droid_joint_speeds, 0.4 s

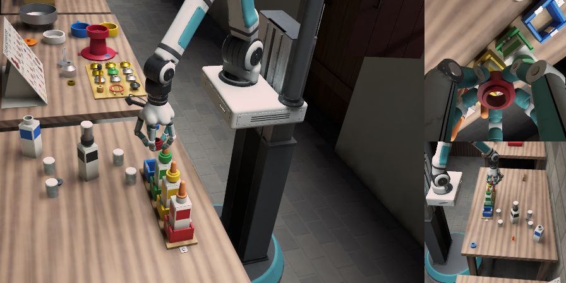R joints -31 14 126 -1 41 -141, 417 213 258, 0 -1 -100, -99 13 0, 39, tips 0 -24 146, 24 -7 146, 17 23 146, -17 24 147, -25 -8 146. Torso joints 771. Base. Camera 737 1358 1093, -34 -75 -56, -94 34 11

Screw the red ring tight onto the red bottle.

[-0.48, 0.05, -0.30, 0.00, 0.24, -0.53, 0.85, 0.000, 0.000, 0.000, 0.000, 0.000, 0.000, 0.000, 0.000, 0.000, 0.000, 0.000, 0.000, 0.000, 0.000, 0.000, 0.000, 0.000, 0.000, 0.000]
